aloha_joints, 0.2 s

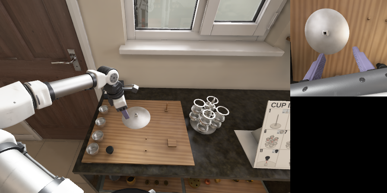R joints -55 108 100 111 68 65 38, 709 -45 124, 1 -21 -98, -100 -3 -1, 64. Torso joints 642. Base. Head -15 43. Camera 250 -22 639, 71 -19 -68, -26 -97 0
[-0.951, 1.890, 1.745, 1.936, 1.195, 1.128, 0.667, 0.58, 0.642, 0.000, 0.000, 0.000, -0.263, 0.749]

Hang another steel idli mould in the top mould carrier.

[-0.985, 1.904, 1.792, 1.875, 1.233, 1.183, 0.756, 0.58, 0.642, 0.000, 0.000, 0.000, -0.263, 0.749]
